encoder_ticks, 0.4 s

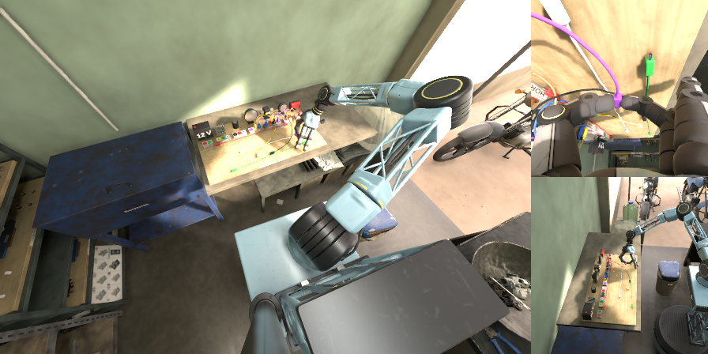R joints 71 68 60 96 144 -53 6, 670 -258 56, 7 45 -89, -98 19 2, 6, tips 0 -19 157, 30 102 174, 0 11 160, -30 99 175. Torso joints 555. Camera 4 180 851, 48 -17 -86, -33 -94 0
2857,2818,2725,3145,3682,1441,2119,6,0,-19,157,30,102,174,0,11,160,-30,99,175,555

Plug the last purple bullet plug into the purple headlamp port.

2880,2790,2798,3148,3683,1381,2158,0,0,-12,154,30,108,170,0,-2,152,-30,96,176,555
